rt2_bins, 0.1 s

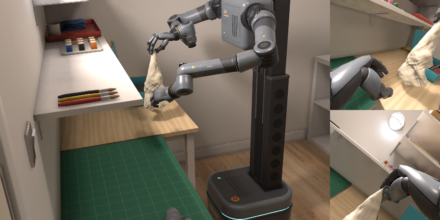R 547 -14 1147, 60 5 -80, 79 8 60, 0, tips 16 46 120, 24 55 124, 6 56 124, -13 52 121. L 559 187 962, -22 -68 -70, -94 35 -5, 40, tips 17 -18 124, 26 -75 125, 6 -75 125, -15 -75 121. Base. Camera 957 1779 1581, -23 -90 -38, -96 27 -6

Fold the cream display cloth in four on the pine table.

0 128 128 128 128 128 128 255 128 128 128 128 128 128 128 128 128 128 128 128 128 128 128 128 128 128 146 128 128 128 128 128 128 128 128 128 128 128 128 128 128 128
